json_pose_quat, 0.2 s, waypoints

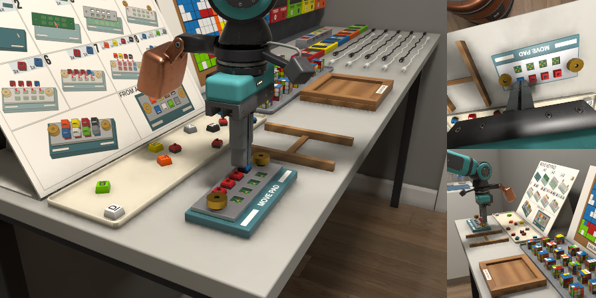R 453 477 41, 0 -1 -100, -45 89 -1, 3. Camera 20 819 293, 74 -54 -40, -59 -81 -1
{"arm": {"position": [0.453, 0.477, 0.041], "rotation": [0.002, -0.229, 0.973, -0.003], "gripper": 0.003}}

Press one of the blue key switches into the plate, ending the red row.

{"arm": {"position": [0.453, 0.477, 0.027], "rotation": [0.001, -0.229, 0.973, -0.004], "gripper": 0.000}}
